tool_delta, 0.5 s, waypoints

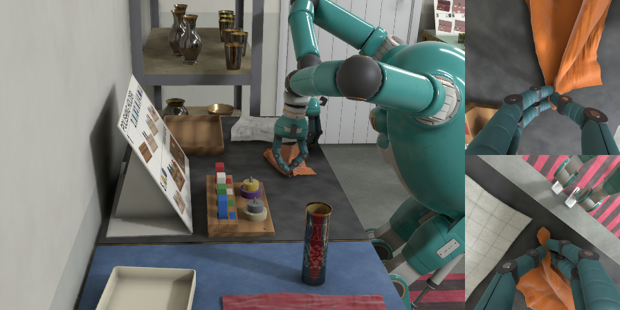R 230 637 1647, -1 100 -1, 67 0 -74, 0, tips 0 0 144, 12 12 144, -12 9 148. L 149 627 1429, -12 99 -1, 99 12 5, 0, tips 0 18 143, 12 8 142, -12 8 143. Base. Camera 661, 1 38 92, 100 -1 0

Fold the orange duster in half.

R501499501500500500500t500523484i500487494m500477488 L501499507492500500521t500501503i500471504m500471504
